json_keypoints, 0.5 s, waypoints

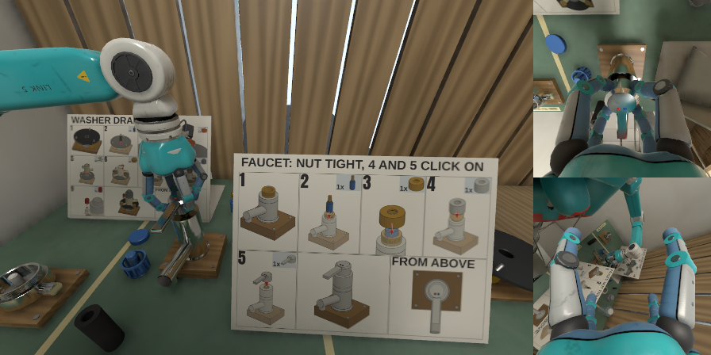R 323 -104 560, -23 87 -43, 93 33 18, 126, tips 0 -73 123, 72 0 123, 0 72 123, -72 0 123. L 376 275 171, 0 0 -100, 88 -48 0, 33, tips 0 23 122, 24 0 122, 0 -24 122, -23 0 122. Base. Camera 162 30 396, 80 28 -52, 33 -94 0
{"right": {"points": [350.3, -209.0, 611.0, 255.0, -128.4, 546.5, 390.3, -79.9, 572.8], "thumb": [0.0, -72.5, 123.2], "index": [72.4, 0.0, 123.3], "middle": [0.0, 72.4, 123.3], "ring": [-72.4, 0.0, 123.3]}, "left": {"points": [376.0, 275.2, 290.7, 399.3, 262.4, 170.7, 352.4, 288.1, 170.8], "thumb": [0.0, 23.1, 122.1], "index": [23.7, 0.0, 122.4], "middle": [0.0, -23.8, 122.4], "ring": [-23.3, 0.0, 122.3]}, "base": [0.0, 0.0, 0.000]}

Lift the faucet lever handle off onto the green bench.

{"right": {"points": [349.5, -209.4, 611.1, 254.3, -128.8, 546.4, 389.5, -80.2, 573.0]}, "left": {"points": [375.6, 303.1, 325.7, 392.1, 293.5, 205.7, 359.0, 313.2, 205.7], "thumb": [0.0, -8.8, 100.1], "index": [-19.7, 0.0, 86.9], "middle": [0.0, 19.9, 86.8], "ring": [19.1, 0.0, 87.0]}}
